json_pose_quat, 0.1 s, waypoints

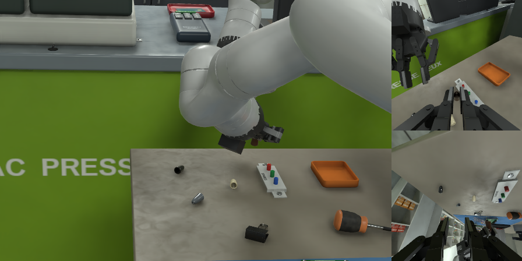R 394 -565 113, 23 71 -67, -97 21 -12, 30. L 338 -467 112, -34 -79 -51, -87 46 -15, 11. Camera 493 597 525, -5 -93 -36, -100 3 5
{"right": {"position": [0.394, -0.565, 0.113], "rotation": [0.347, -0.591, 0.696, 0.212], "gripper": 0.030}, "left": {"position": [0.338, -0.467, 0.112], "rotation": [0.389, 0.416, -0.762, 0.308], "gripper": 0.011}}

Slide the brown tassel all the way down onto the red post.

{"right": {"position": [0.422, -0.575, 0.113], "rotation": [0.295, -0.629, 0.667, 0.269]}, "left": {"position": [0.317, -0.496, 0.082], "rotation": [0.376, 0.475, -0.744, 0.281], "gripper": 0.000}}
